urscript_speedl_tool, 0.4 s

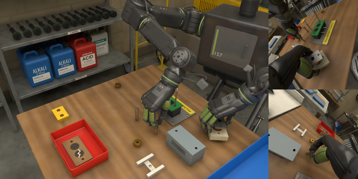R 72 563 575, 0 100 -1, -82 0 -57, 4, tips 16 35 124, 23 53 125, 6 54 126, -10 40 61, -21 40 55. L 275 585 592, 1 100 0, 100 -1 -8, 50, tips 16 -13 124, 22 -78 125, 4 -78 125, -13 -78 121, -28 -74 109. Base. Camera 1416, 0 60 80, 100 0 0

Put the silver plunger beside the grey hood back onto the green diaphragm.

speedl(in_tool([-0.063, -0.035, -0.106, -0.01, -0.01, 0.00]), a=5) # right
rq_move(255) # right
set_thumb([-0.001, 0.003, -0.002]) # right
set_index([0.000, 0.000, 0.000]) # right
set_middle([-0.001, -0.003, -0.003]) # right
set_ring([0.000, 0.002, -0.010]) # right
set_little([-0.001, 0.002, -0.005]) # right
speedl(in_tool([0.000, 0.000, 0.000, 0.00, 0.00, 0.00]), a=5) # left
rq_move(161) # left
set_thumb([-0.003, 0.000, 0.000]) # left
set_index([0.000, 0.000, 0.000]) # left
set_middle([0.000, 0.000, 0.000]) # left
set_ring([0.000, 0.000, 0.000]) # left
set_little([0.000, 0.000, 0.000]) # left
set_base([0.000, 0.000, 0.000])
